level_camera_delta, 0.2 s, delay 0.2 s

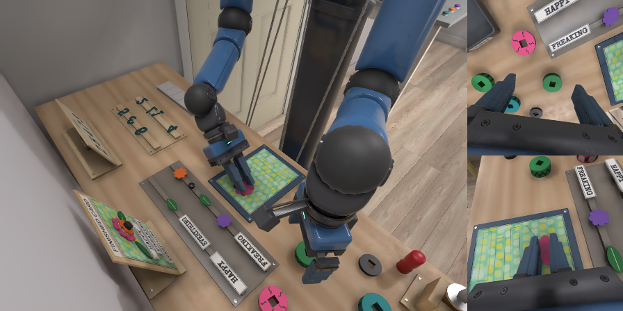R 41 525 383, 48 69 -54, -75 0 -66, 18. L 132 437 189, 0 100 -1, -6 1 100, 94. Camera 556, 2 74 67, 100 -3 0

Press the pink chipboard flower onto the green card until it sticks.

R501510500501500500500 L500500500
